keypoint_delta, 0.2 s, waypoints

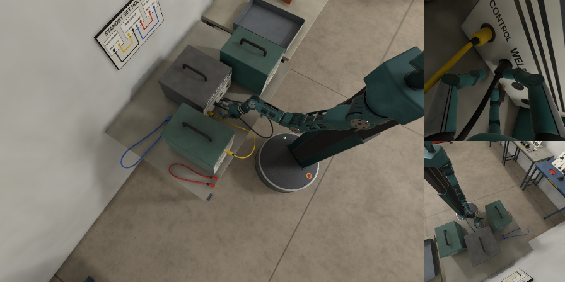R 31 1242 596, -67 57 48, 27 -41 87, 38, tips 0 -28 152, 23 13 152, -24 14 152. Base. Camera 2102, -3 96 29, 100 3 0

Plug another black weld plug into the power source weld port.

R502478501501499502499503495t500499500i500500500m500500500 B500500500
